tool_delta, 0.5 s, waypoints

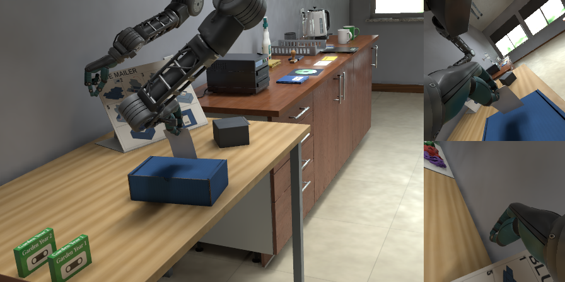R -440 420 1902, -24 97 -8, -92 -26 -29, 0, tips 14 41 123, 17 53 125, 6 44 68, -10 41 60. L -128 448 1481, 17 83 53, -27 55 -79, 0, tips 15 -41 123, 21 -52 124, 4 -54 125, -12 -50 121. Base. Camera 644, -2 31 95, 100 7 0

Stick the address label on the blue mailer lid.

R500500500t501504499i501498499m500500500r500500500 L505527529502498499500t499494498i499505498m500502499r500500500 B500500500
